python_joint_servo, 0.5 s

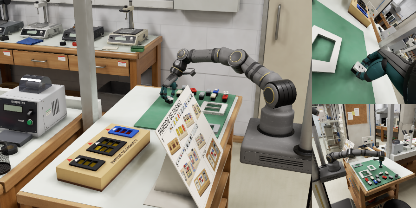R joints 48 70 45 42 -5 71 -84, 584 -206 52, 0 0 -100, 59 81 0, 19, tips 13 24 104, 18 55 105, 3 56 105. Torso joints 586. Base. Camera 19 1614 793, 30 -87 -38, -95 -33 0
arm.servo_j([0.838, 1.216, 0.780, 0.737, -0.085, 1.237, -1.458])
arm.gripper.move(0.019)
arm.move_thumb(0.013, 0.024, 0.104)
arm.move_index(0.018, 0.055, 0.105)
arm.move_middle(0.003, 0.056, 0.105)
torso.move(0.586)
base.move(0.000, 0.000, 0.000)

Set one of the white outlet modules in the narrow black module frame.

arm.servo_j([0.837, 1.215, 0.779, 0.739, -0.085, 1.235, -1.457])
arm.gripper.move(0.004)
arm.move_thumb(0.014, 0.033, 0.102)
arm.move_index(0.018, 0.048, 0.103)
arm.move_middle(0.003, 0.054, 0.104)
base.move(0.001, 0.119, 0.000)
